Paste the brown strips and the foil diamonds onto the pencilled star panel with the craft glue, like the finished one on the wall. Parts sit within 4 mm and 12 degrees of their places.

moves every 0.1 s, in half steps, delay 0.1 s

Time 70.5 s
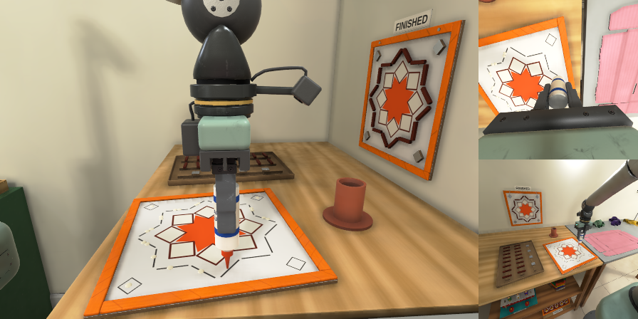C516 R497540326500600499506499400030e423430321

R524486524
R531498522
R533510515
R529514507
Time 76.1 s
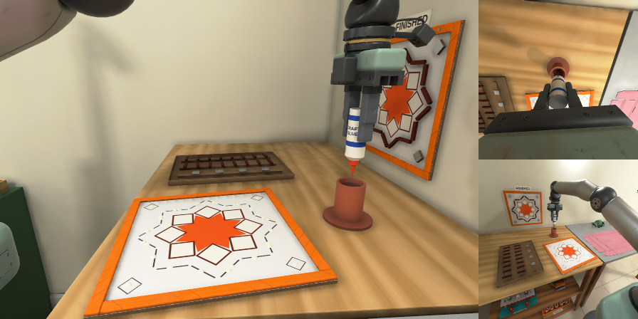C516 R549523361500600500522500402030e462469335

R500554500
R500552500
R500544500
R500532500
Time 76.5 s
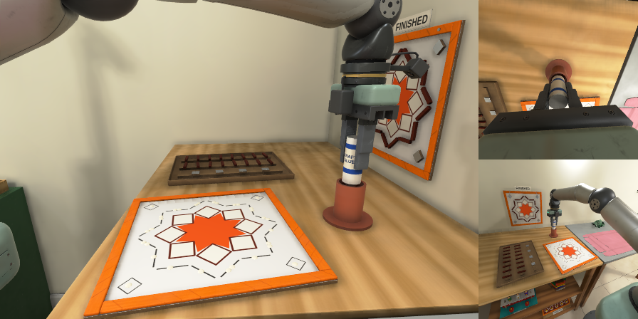C516 R549535361500600500522500402030e462469336

R500520500
hold
R501502498
hold
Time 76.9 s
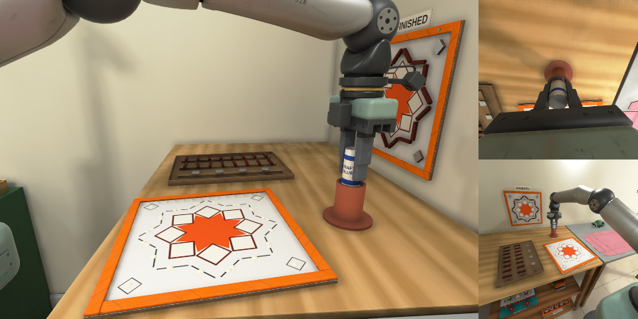C516 R549538361500600500522500402030e462470337

R500500500
R500500500500500500521
hold
hold
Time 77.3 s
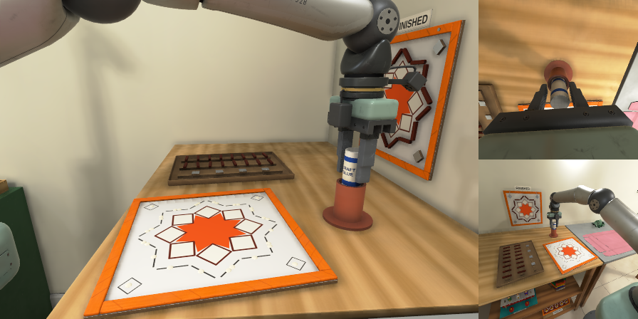C516 R549539361500600500522500402051e462470337

hold
R500496500
R500478500
R500458500
R500440500
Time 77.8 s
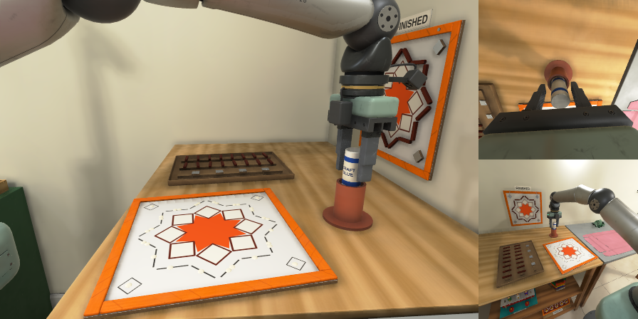C516 R549537361500600500522500402051e462470337

R498434506500500500504
R490454531501500498500
R481482559502500494500
R476502583501500490500
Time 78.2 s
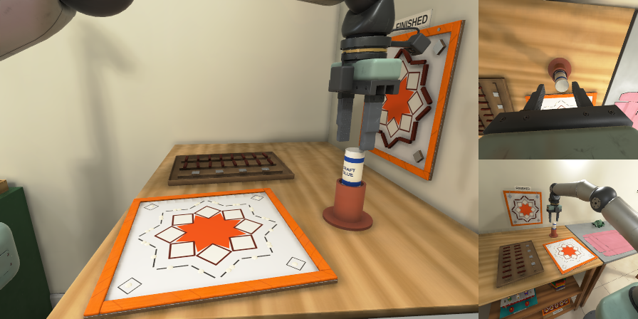C516 R548524364501600500522500402055e461468337

R472512596502500486500
R470518602503500484500e458484554
R471522600505500485500e460492553
R471524600505500485500
